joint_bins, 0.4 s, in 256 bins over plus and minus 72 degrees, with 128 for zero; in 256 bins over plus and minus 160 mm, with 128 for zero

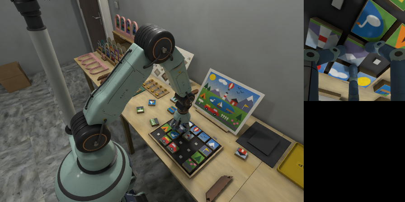R joints 1 36 116 0 21 -95, 428 -6 37, 1 0 -100, -9 100 0, 43, tips 0 -25 144, 28 13 145, -28 13 145. Torso joints 295. Base. Camera 0 -418 805, 36 63 -69, 85 -53 -4

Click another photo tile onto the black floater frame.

128 125 129 128 130 128 49 128 128 128 128 128 128 128 128 128 128 128 128 128
